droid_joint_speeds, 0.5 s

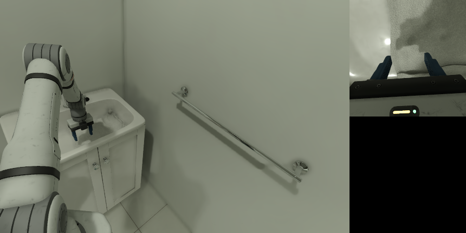R joints -17 60 87 0 33 -28, 629 177 766, -1 0 -100, 70 -71 -1, 70. Torso joints 546. Camera -71 -216 1532, 78 -9 -62, 2 -99 16

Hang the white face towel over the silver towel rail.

[0.00, 0.05, -0.02, 0.00, -0.03, 0.00, 0.36, 0.000]
